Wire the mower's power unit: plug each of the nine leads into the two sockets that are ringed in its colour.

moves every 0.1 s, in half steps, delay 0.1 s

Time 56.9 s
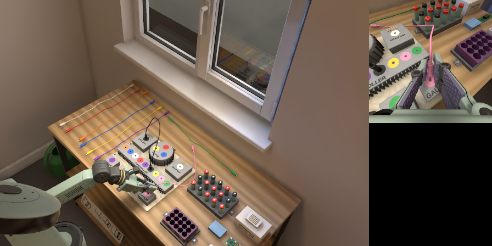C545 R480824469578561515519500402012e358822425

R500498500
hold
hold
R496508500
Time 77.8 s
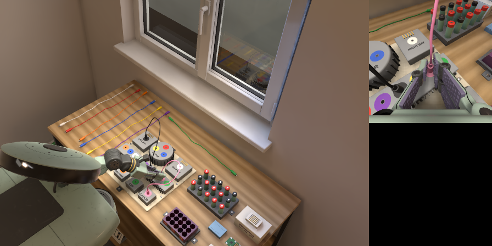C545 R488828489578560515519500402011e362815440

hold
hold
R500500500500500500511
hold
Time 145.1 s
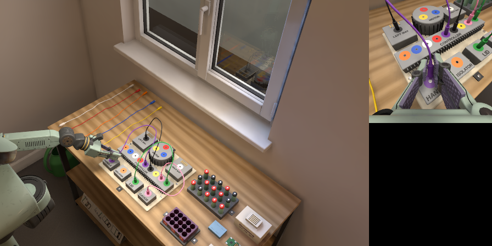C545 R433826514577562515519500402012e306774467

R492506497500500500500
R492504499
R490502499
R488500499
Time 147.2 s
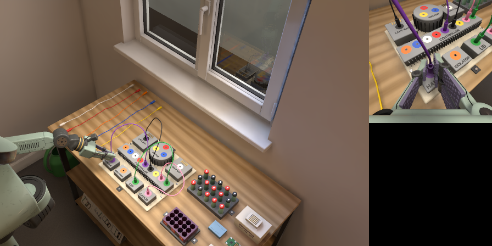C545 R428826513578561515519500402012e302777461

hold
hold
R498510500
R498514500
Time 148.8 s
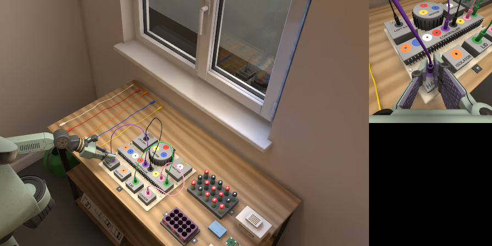C545 R428827513578561515519500402011e302777461

hold
hold
R500500500
hold
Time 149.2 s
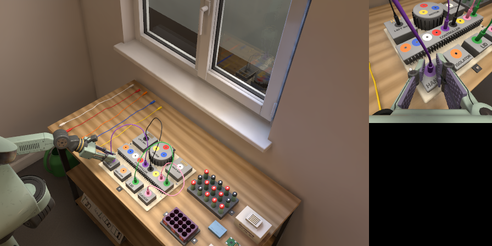C545 R428827513578561515519500402023e301777461

hold
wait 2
Re500510500
Re500526500
Re496540498
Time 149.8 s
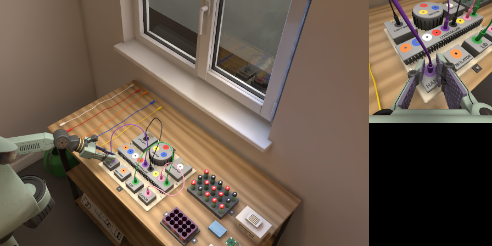C545 R428827513578561515519500402023e301780461

R500500500500500500505e500544498
R484482497e489526481
R464456493500498502500e480496465
R452430495500496506500
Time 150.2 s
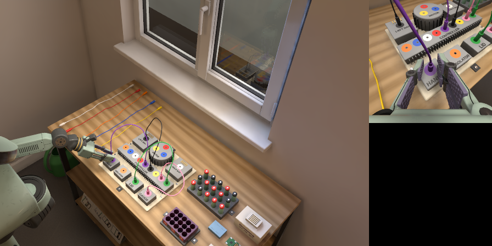C545 R425825513577561515519500402028e300785459

R454410499497494510500
R466398504495490516500
R475390510495486520500
R483390517492482526500e527392514
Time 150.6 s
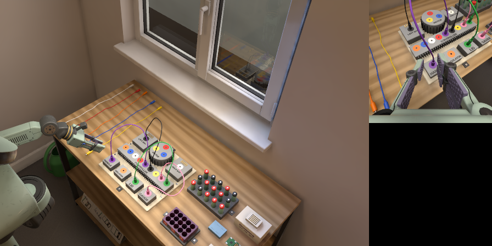C545 R416805513570569519526500403028e297774452

R482396525488478531500
R473436536483474539500e552404536
R465484548479468545500e558444558
R462536551479466545500e553490574
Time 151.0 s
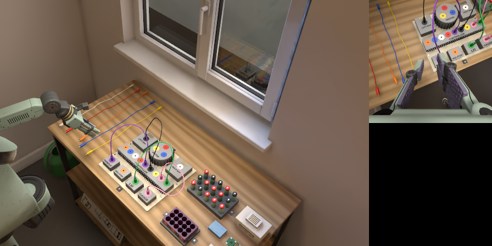C545 R410788520542588521545499411028e309748460

R467580544479470539500e542530579
R474602534480474533500e537534567
R478610529480476529500e538518553
R478612527482478525500
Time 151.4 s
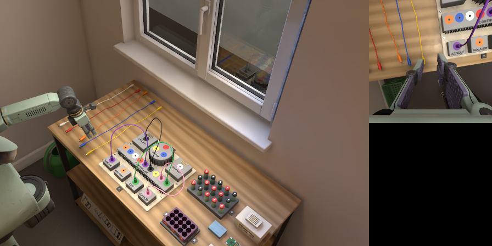C545 R404804528518598513561500421028e315753472

R480610527482480523500
R484600521485484517500
R487592513489488513500
R491570507
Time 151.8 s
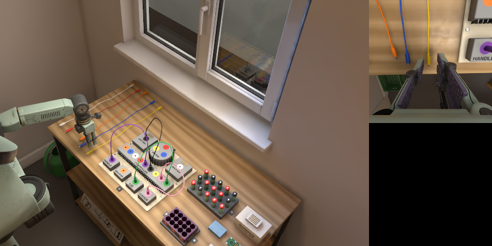C545 R400827533502600502571500430028e323757481

R498548504498498502500
R500526500
hold
R500502500
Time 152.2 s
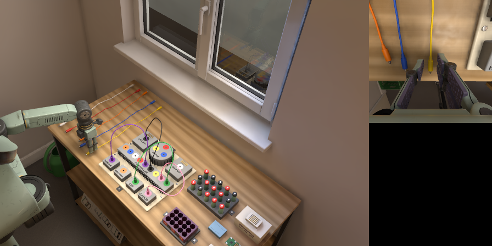C545 R399836533500600500572500431028e325762484

hold
hold
hold
R500508498500500500494
R500520498
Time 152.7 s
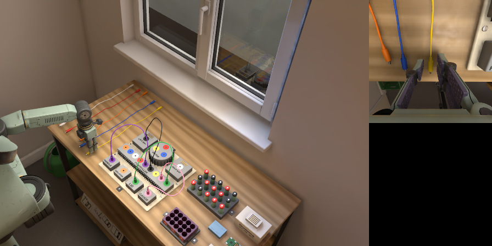C545 R400836533500600500572500431026e325762484

R500524498
R500522500
R500516500
R500510500
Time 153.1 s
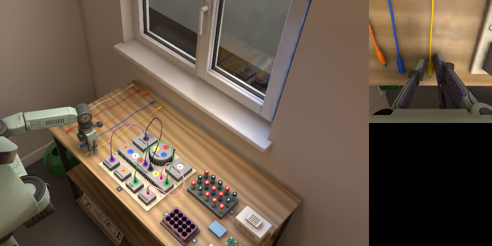C545 R400841533500600500572500431022e325764485

hold
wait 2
R498500500500500500488
hold
hold
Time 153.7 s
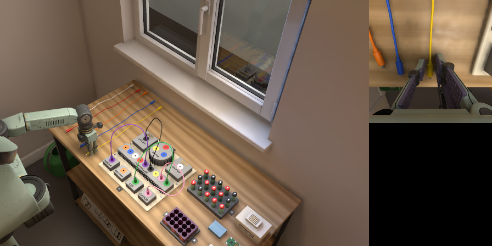C545 R399842533500600500572500431021e324765485

hold
hold
hold
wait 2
R506468502
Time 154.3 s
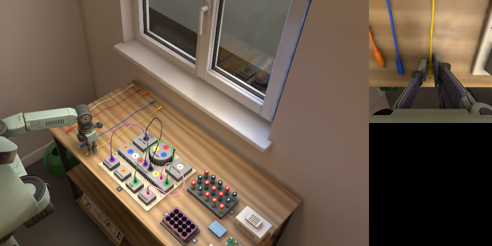C545 R399842533500600500572500431012e324765485

R512434505502500500500
R518408501504498496500
R523396494506498494500
R525390490509496493500
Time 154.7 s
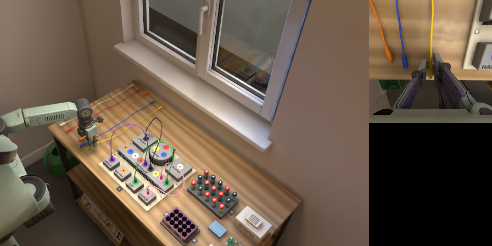C545 R402829534501600502573500431012e325759484

R529388484509496491500e495474486
R527388482509496491500e495490492
R529392482511496491500e500486494
R542398477513494489500e506494502
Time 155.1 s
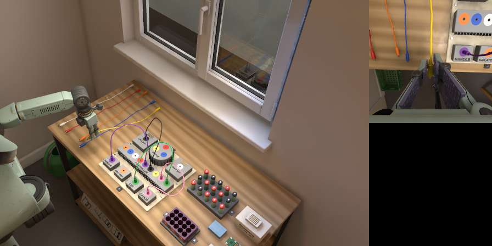C545 R407806530507599508574500433012e325752481

R556412468515494487500e512492505
R575440457517494485500e518488507
R588466448519492483500e527502522
R596486445519492483500e532506528
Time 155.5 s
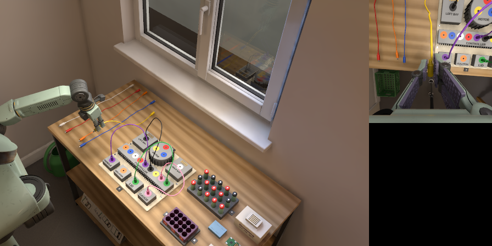C545 R422786522517596522578501437012e328750482

R596496445519492483500e540494525
R596500443519492483500e554500534
R596500443521492483500e565502539
R598502443521492483500e583506544
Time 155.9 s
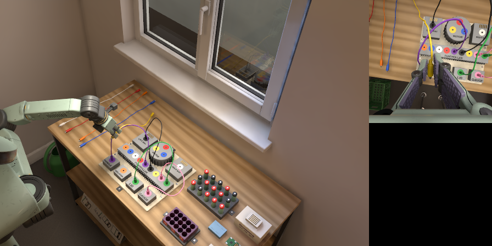C545 R443785510526589538582500442012e340749490

R598502443521494485500e599510547
R596506443521494485500e609506540
R596514443523492484500e616494528
R584538450523490484500e617510524
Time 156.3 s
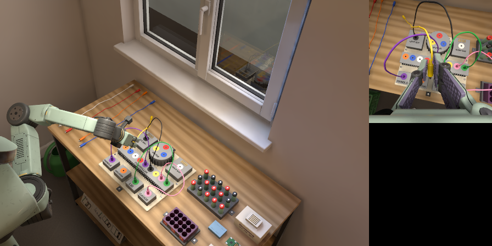C545 R461786499532580551584501446012e357750497

R571564457523492486500e611520520
R550592469521494487500e589526514
R529606484517496491500
R516616497510496495500
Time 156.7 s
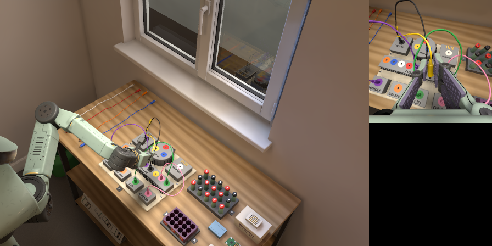C545 R477798490536566566588500452012e380753501

R513612511
R520582533500500498500
R524552552
R523528550
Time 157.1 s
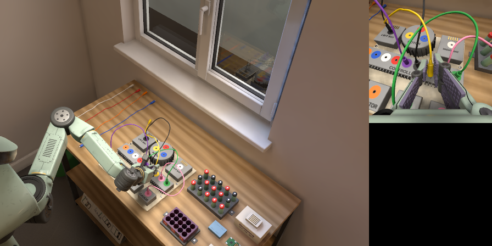C545 R481820492537561570588500453012e389762503

R517512539
R509504521
R501500508
hold
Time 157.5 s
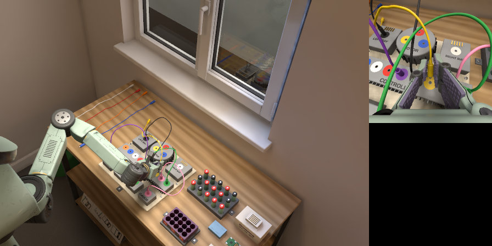C545 R485824500537562569588500453012e388765504

hold
hold
hold
R500506498
